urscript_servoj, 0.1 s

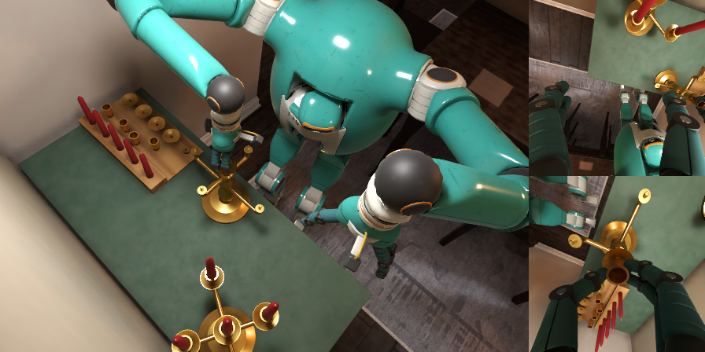R joints 118 63 -87 122 -72 80 -116, 376 -116 265, -2 -1 -100, 96 29 -2, 21, tips 0 -20 145, 12 18 146, -12 18 146. L joints 114 63 -60 84 -73 115 -37, 489 208 442, 0 0 -100, 0 -100 0, 126, tips 0 75 145, 12 -74 147, -12 -74 147. Torso joints 456. Base. Camera 746 138 1014, -44 -17 -88, -52 85 10
servoj([2.0587, 1.0999, -1.5174, 2.1222, -1.2522, 1.3938, -2.0289]) # right
rq_move(213) # right
set_thumb([0.000, -0.020, 0.145]) # right
set_index([0.012, 0.018, 0.146]) # right
set_middle([-0.012, 0.018, 0.146]) # right
servoj([1.9975, 1.0962, -1.0451, 1.4675, -1.2759, 2.0053, -0.6465]) # left
rq_move(0) # left
set_thumb([0.000, 0.075, 0.145]) # left
set_index([0.012, -0.074, 0.147]) # left
set_middle([-0.012, -0.074, 0.147]) # left
set_torso([0.456])
set_base([0.000, 0.000, 0.0000])

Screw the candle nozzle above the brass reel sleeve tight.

servoj([2.0958, 1.0961, -1.5637, 2.1208, -1.2415, 1.3645, -1.5719]) # right
rq_move(244) # right
set_thumb([0.000, -0.011, 0.142]) # right
set_index([0.012, 0.011, 0.144]) # right
set_middle([-0.012, 0.013, 0.144]) # right
servoj([1.9937, 1.0956, -1.0465, 1.4668, -1.2769, 2.0030, -0.6486]) # left
set_base([0.000, 0.000, 0.0003])
